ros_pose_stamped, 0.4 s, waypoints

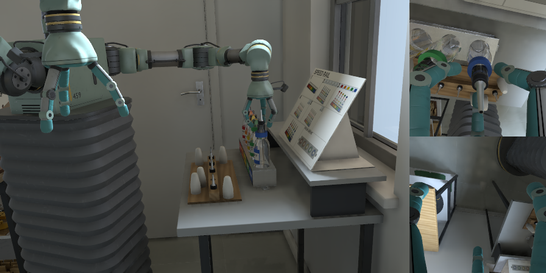R 378 -359 400, 0 0 -100, 0 100 0, 142, tips 0 -82 147, 71 41 147, -71 41 147. L 589 307 225, 0 0 -100, 87 -49 0, 54, tips 0 35 146, 30 -18 147, -30 -18 147. Base. Camera 828 -875 516, -35 90 -27, 94 34 -7
right_pose: {position: {x: 0.3777, y: -0.3586, z: 0.4000}, orientation: {x: 0.000, y: -1.000, z: -0.001, w: 0.001}}
right_gripper: {position: 0.1421}
right_thumb: {thumb_x: 0.0000, thumb_y: -0.0818, thumb_z: 0.1467}
right_index: {index_x: 0.0707, index_y: 0.0408, index_z: 0.1467}
right_middle: {middle_x: -0.0707, middle_y: 0.0408, middle_z: 0.1467}
left_pose: {position: {x: 0.5894, y: 0.3070, z: 0.2253}, orientation: {x: 0.862, y: 0.507, z: 0.000, w: 0.001}}
left_gripper: {position: 0.0539}
left_thumb: {thumb_x: 0.0000, thumb_y: 0.0350, thumb_z: 0.1464}
left_index: {index_x: 0.0303, index_y: -0.0175, index_z: 0.1466}
left_middle: {middle_x: -0.0300, middle_y: -0.0176, middle_z: 0.1465}
base: {forward: 0.0000, left: 0.0000, turn_left: 0.000}

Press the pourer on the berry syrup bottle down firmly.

right_pose: {position: {x: 0.3778, y: -0.3591, z: 0.3997}, orientation: {x: 0.000, y: -1.000, z: -0.001, w: 0.000}}
left_pose: {position: {x: 0.5895, y: 0.3068, z: 0.1761}, orientation: {x: 0.861, y: 0.508, z: 0.001, w: 0.001}}
left_gripper: {position: 0.0529}
left_thumb: {thumb_x: 0.0000, thumb_y: 0.0351, thumb_z: 0.1462}
left_index: {index_x: 0.0305, index_y: -0.0177, index_z: 0.1466}
left_middle: {middle_x: -0.0293, middle_y: -0.0175, middle_z: 0.1463}
base: {forward: 0.0000, left: -0.0001, turn_left: 0.000}
